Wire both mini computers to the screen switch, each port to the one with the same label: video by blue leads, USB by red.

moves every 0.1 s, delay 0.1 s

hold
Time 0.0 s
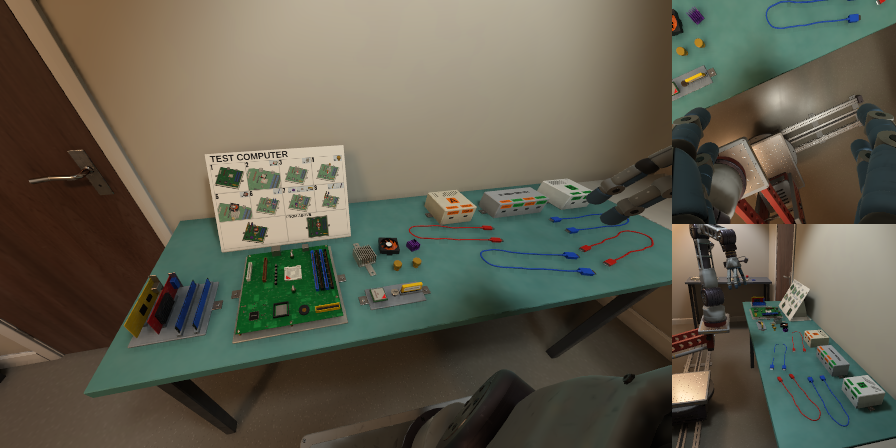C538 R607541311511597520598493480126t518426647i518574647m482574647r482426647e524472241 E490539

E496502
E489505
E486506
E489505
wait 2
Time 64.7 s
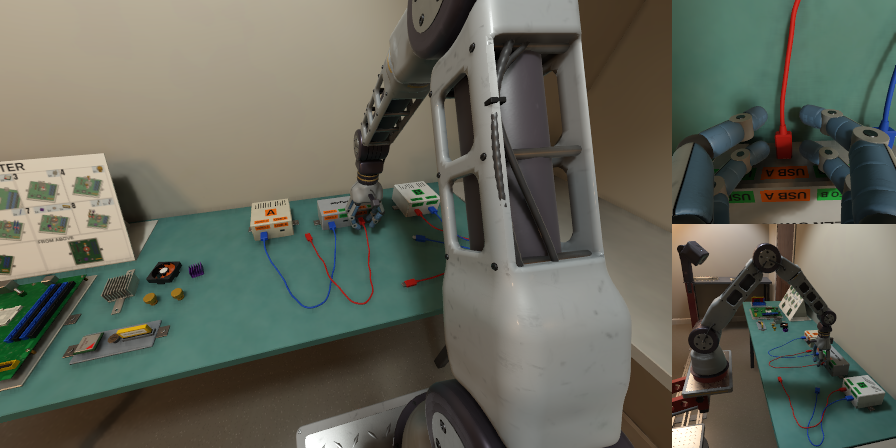C539 R520617394500600501402500478027t518478647i518522647m482522646r482478646e532492324 E487540

R478476480519498504500t500499500i500501500m500501500r500499500
R468481477523496505500
R460490478522493506500
R452496478514491505500
R448500479504490503500
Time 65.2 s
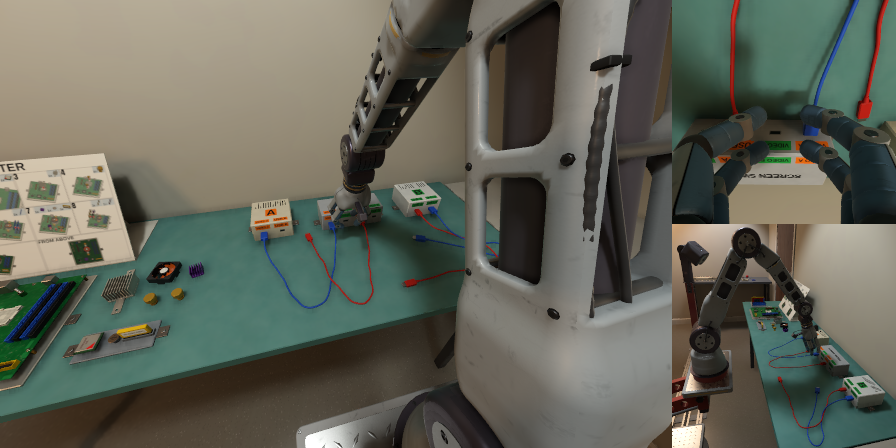C539 R505607384490594533404501471029t518477647i518523647m482523646r482477647e530479303 E487540

R448506484497491501500
R453510488495493500500
R466512494495495499500
R481511498
R492507500
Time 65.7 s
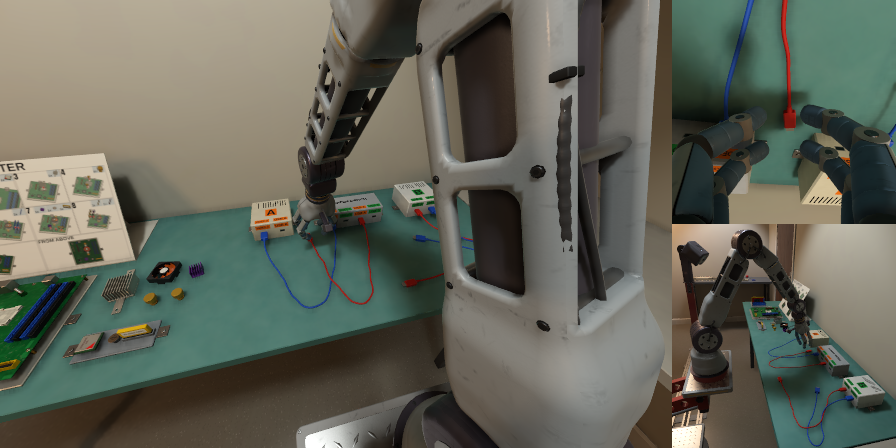C539 R483611378486595528409499459029t518477647i518523647m482523646r482477647e520481303 E487540

hold
hold
hold
R499505504497500499500
R497510508493499497500
R495515510487498493500
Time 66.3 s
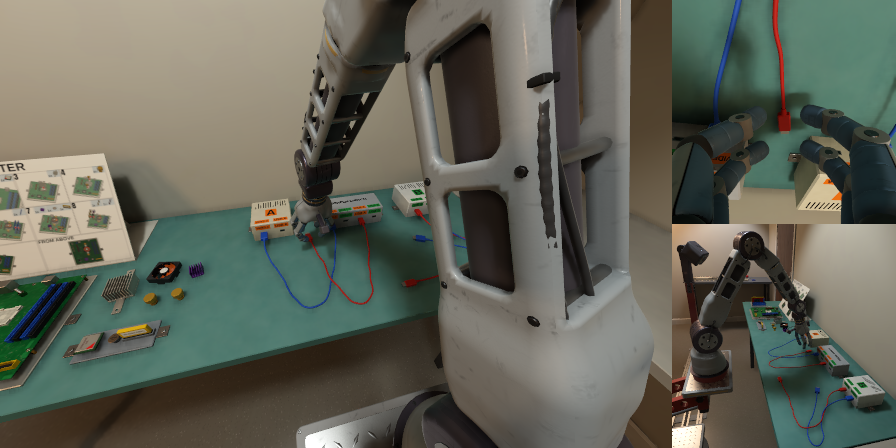C539 R481613378487596526409498459029t518477647i518523647m482523646r482477647e518483305 E487540

R495516510483498491500
R496520508484498492500
R498520505489499494500t500502500i500498500m500499500r500502500
R499516502495499497500t500505500i500495500m500495500r500505500
R499510500t500508500i500491500m500492500r500508500
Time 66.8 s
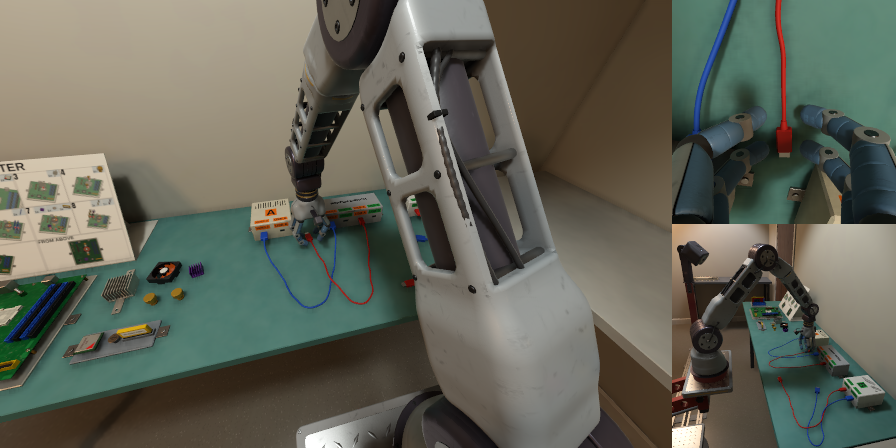C539 R479623381499600501410500456028t518478647i518522647m482523646r482477647e511494320 E487540

R500504500t500510500i500489500m500489500r500511500
Rt500505500i500495500m500495500r500505500
R500498500t500505500i500495500m500495500r500505500
R500494500t500511495i500483492m500481492r500518492
R500486499504500502500t500523487i500467480m500465480r500535480
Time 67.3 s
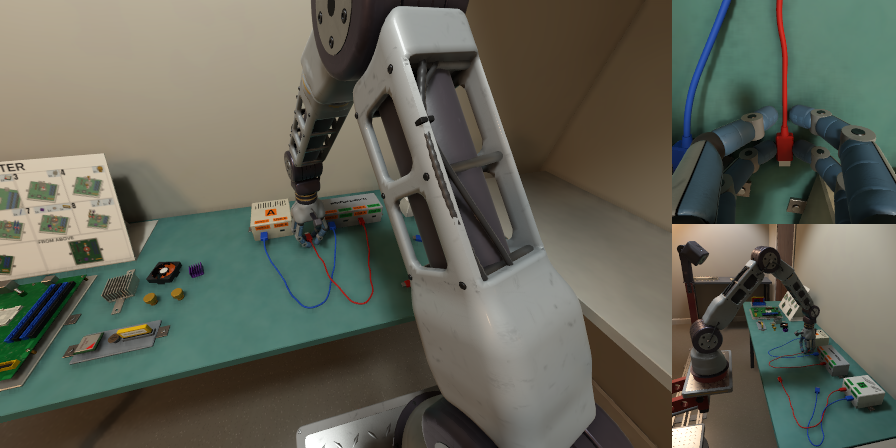C539 R479625382500600500410500455009t518488647i518513647m482515647r482485647e510495321 E487540

R501481499509500504500t500523485i500467477m500462475r500538475
R501481498509500505500t500519490i500474484m500465479r500536479
R501486499506500504500t500513494i500481490m500473486r500528486
R500492500503500502500m500472486
Rm500473486
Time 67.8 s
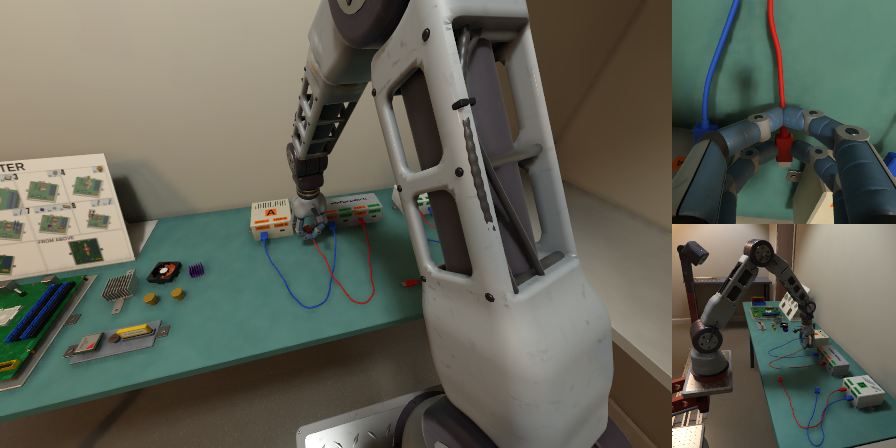C539 R479617381494599511410499455000t518495644i518505643m482513646r482486646e514488314 E487540

Rt500512494i500483491m500474488r500527487
Rt500511495i500484492m500476489r500525489
R500500499t500513493i500481490m500472486r500528486
R498497492502501501500t500524485i500467477m500458472r500542472
R493494484504503502500t500530478i500460467m500451462r500549461
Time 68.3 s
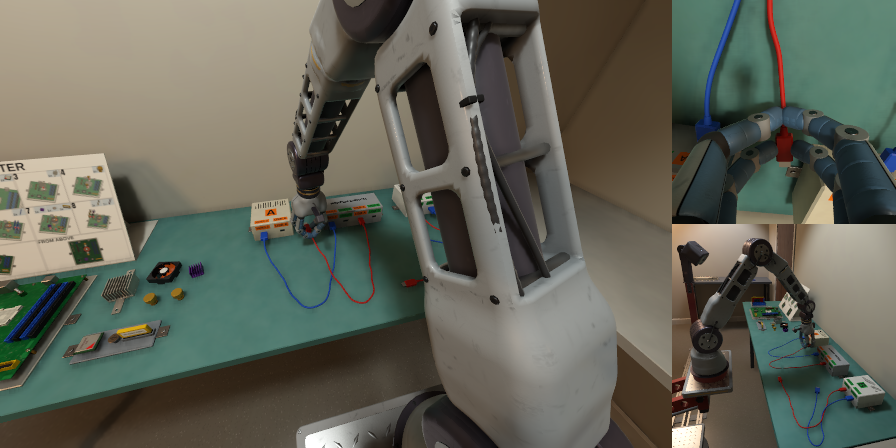C539 R479616382493599512410499455000t518494645i518505644m482513646r482486647e514488313 E487540

R483491474505506504500i500460466m500451461
R473493469503510505500t500530478r500550461
R467498474497511502500
R465507486490510498500
R472512501485507494500
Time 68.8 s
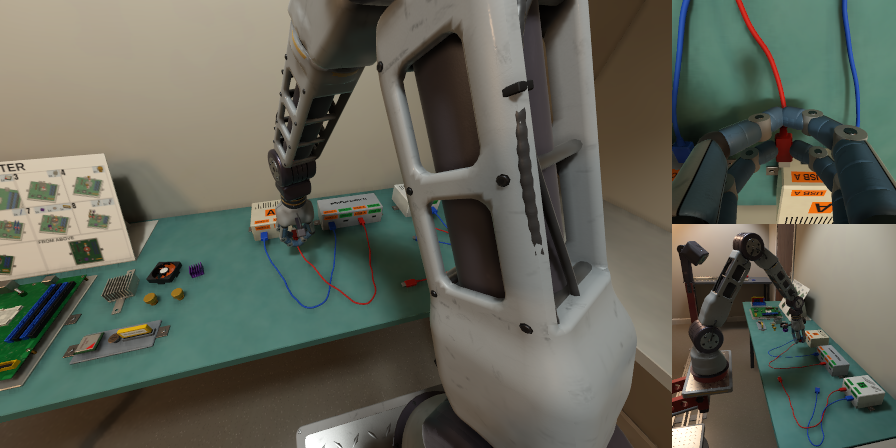C539 R468613369490598517406496467000t518495644i518504643m482512646r482487646e512484304 E487540

R482513512484504491500
R490511515489502494500
R495507512
R499502507
R500501503
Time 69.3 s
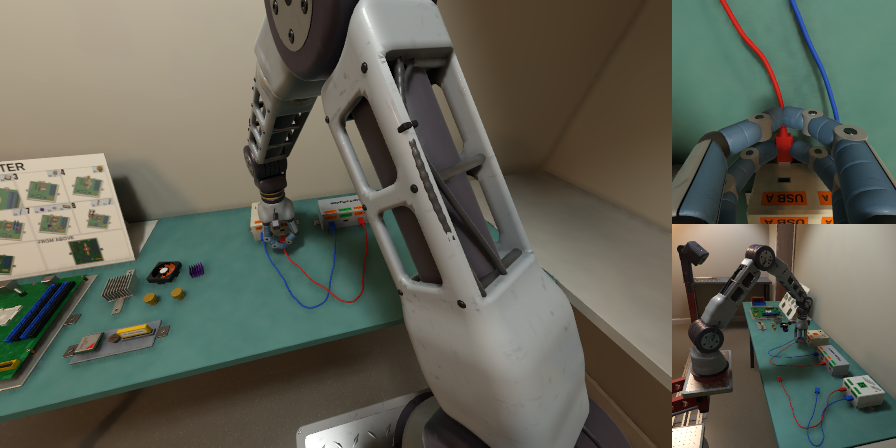C539 R459619372500600497403500475000t518495644i518504643m482512646r482487646e501495315 E487540

hold
hold
hold
R498499505500501499500
R497498509500502499500
R497499509
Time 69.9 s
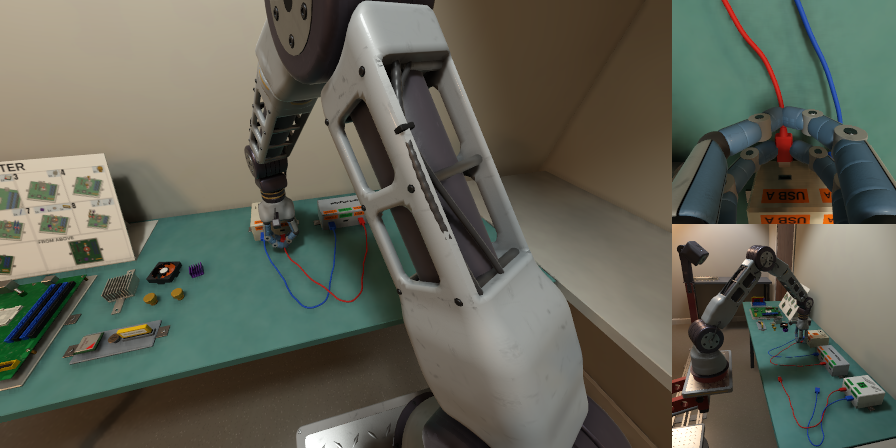C539 R459619373500600498403500475000t518495644i518504643m482512646r482487646e501495316 E487540

R498500507
R498501506
R498500507
hold
hold
